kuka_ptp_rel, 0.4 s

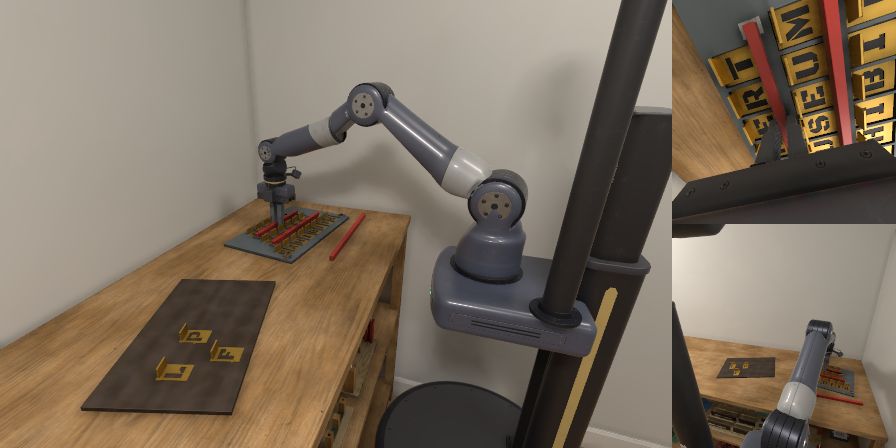R joints 10 64 46 -1 70 -92, 671 -114 26, 0 -1 -100, -99 14 0, 11. Torso joints 503. Base. Camera 158 847 468, 29 -88 -39, -95 -32 1

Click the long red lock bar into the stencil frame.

PTP_REL {A1 -0.01, A2 -0.25, A3 -0.13, A4 0.00, A5 0.43, A6 0.01}
GRIP(25.9)
